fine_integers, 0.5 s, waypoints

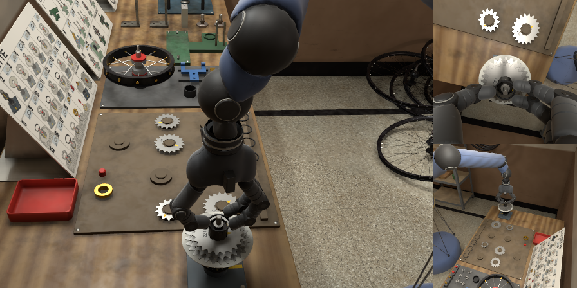R 735 -446 130, -1 0 -100, -87 49 1, 29, tips 0 -28 158, 15 23 160, -15 24 160. Base. Camera 1137 -88 728, -58 -53 -62, -70 71 4
73512,-44587,12952,15832,-27039,-120,2856,0,-2754,15839,1517,2320,16015,-1517,2382,15969,0,0,0

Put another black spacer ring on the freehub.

73412,-44716,12550,15836,-27042,-123,1379,0,-2480,15694,1517,2140,15972,-1517,2174,15882,-5,-7,-7
